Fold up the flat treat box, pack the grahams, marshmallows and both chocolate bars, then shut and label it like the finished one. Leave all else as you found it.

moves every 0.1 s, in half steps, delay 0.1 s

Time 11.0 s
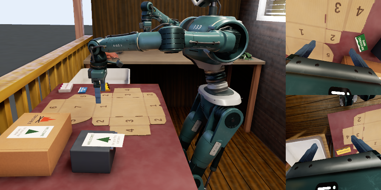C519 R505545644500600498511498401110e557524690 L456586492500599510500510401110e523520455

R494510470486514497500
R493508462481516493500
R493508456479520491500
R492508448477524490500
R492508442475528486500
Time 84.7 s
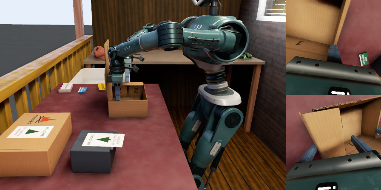C519 R480595570503590456506456411110e510528661 L472596508500600501508501400000e522518457

R498498478500500500485
R497504492
R496508506498500500474
R497510512
R497508512498500500479
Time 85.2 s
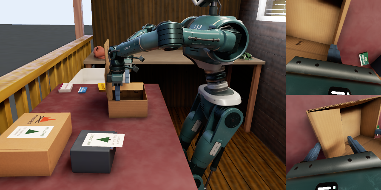C519 R480595569503590456506456411084e509529659 L472596508500600500508501400000e522518457

R497508510
R497508508500500500496
R496508504504500500500
R498506500510500499497
R500508496520500501500
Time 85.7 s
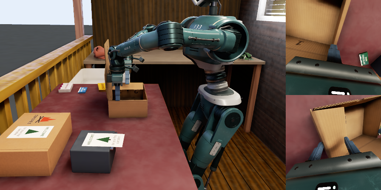C519 R480597572503591458506457410069e510529661 L472596508500600501508501400000e522518457

R500512498530500502495e469474456
R498512498536500501500
R498512498538500501500
R498512498538500501500
R498512498534500504500
